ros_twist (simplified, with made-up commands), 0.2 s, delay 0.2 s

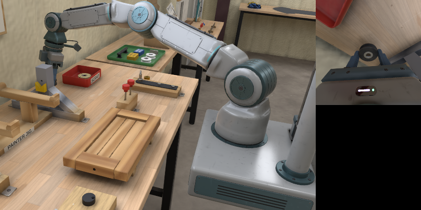R 780 -142 55, 14 15 -98, -75 66 -1, 55. Base. Camera 133 819 514, 19 -88 -44, -96 -25 8

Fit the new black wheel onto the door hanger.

twist: {linear: {x: -0.154, y: -0.110, z: 0.070}, angular: {x: 0.00, y: 0.01, z: 0.36}}
gripper: {position: 0.045}
cmd_vel: {linear: {x: 0.000, y: 0.000}, angular: {z: 0.00}}
